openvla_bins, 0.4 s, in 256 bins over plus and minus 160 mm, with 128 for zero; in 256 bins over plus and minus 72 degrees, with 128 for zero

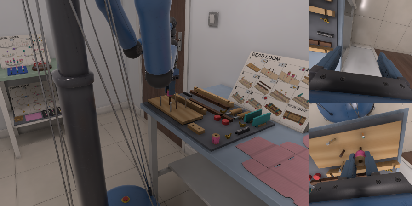R 78 -59 1189, 2 92 39, -51 -32 80, 26. L 95 -255 1443, 2 92 39, -51 -33 80, 94. Base. Camera 515, -2 -92 -39

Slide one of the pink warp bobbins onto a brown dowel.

128 137 131 128 128 128 0 128 128 128 128 128 128 255 128 128 128
